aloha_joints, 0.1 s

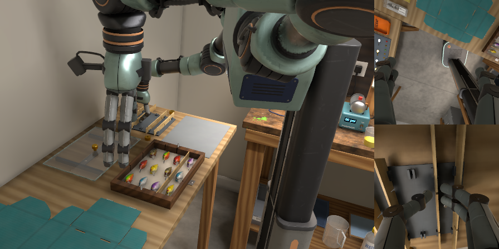R joints 7 41 62 42 -69 2, 433 -572 30, 11 -4 -99, 93 -34 12, 13, tips 0 -16 145, 12 14 146, -12 14 147. L joints 12 117 140 -63 78 -46, 315 326 461, 0 0 -100, 0 -100 0, 126, tips 0 75 145, 12 -74 147, -12 -74 147. Torso joints 934. Base. Camera 212 856 763, 0 -89 -46, -100 -3 7
[0.201, 2.039, 2.439, -1.106, 1.361, -0.800, 1.00, 0.000, 0.075, 0.145, 0.012, -0.074, 0.147, -0.012, -0.074, 0.147, 0.116, 0.715, 1.082, 0.733, -1.201, 0.031, 0.10, 0.000, -0.016, 0.145, 0.012, 0.014, 0.146, -0.012, 0.014, 0.147, 0.934, 0.000, 0.000, 0.000]

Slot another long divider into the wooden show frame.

[0.200, 2.040, 2.439, -1.106, 1.360, -0.801, 1.00, 0.000, 0.075, 0.145, 0.012, -0.074, 0.147, -0.012, -0.074, 0.147, 0.116, 0.715, 1.083, 0.733, -1.201, 0.032, 0.07, 0.000, -0.013, 0.145, 0.012, 0.010, 0.146, -0.012, 0.009, 0.147, 0.934, 0.000, 0.000, 0.000]
